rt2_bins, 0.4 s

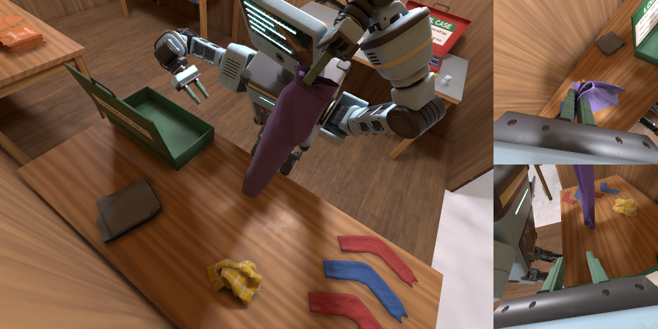R 317 -264 309, 0 82 -57, 100 0 0, 40. L 402 145 641, 68 -15 -72, -70 -41 -58, 7. Base. Camera 884 268 941, -53 -26 -81, -57 81 11

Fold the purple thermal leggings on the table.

0 128 128 128 128 128 128 162 128 128 128 128 128 128 240 128 128 128
